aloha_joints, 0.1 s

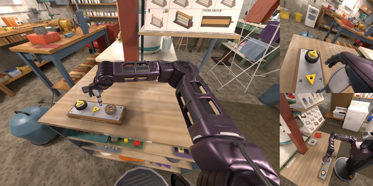R joints 95 21 -88 104 70 -62 63, 485 104 917, -11 19 -98, 86 51 0, 71, tips 13 -3 105, 20 81 106, 5 81 105, -8 34 55, -18 33 49. Torso joints 537. Base. Head -15 44. Camera 130 -23 1261, 69 -19 -70, -27 -96 0
[1.653, 0.362, -1.531, 1.814, 1.224, -1.086, 1.094, 0.89, 0.013, -0.003, 0.105, 0.020, 0.081, 0.106, 0.005, 0.081, 0.105, -0.008, 0.034, 0.055, -0.018, 0.033, 0.049, 0.537, 0.000, 0.000, 0.000, -0.269, 0.775]

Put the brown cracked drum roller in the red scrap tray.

[1.617, 0.495, -1.515, 1.894, 1.261, -0.990, 1.146, 0.89, 0.013, -0.003, 0.105, 0.020, 0.081, 0.106, 0.005, 0.082, 0.105, -0.008, 0.033, 0.056, -0.018, 0.033, 0.049, 0.532, 0.000, 0.000, 0.000, -0.267, 0.774]
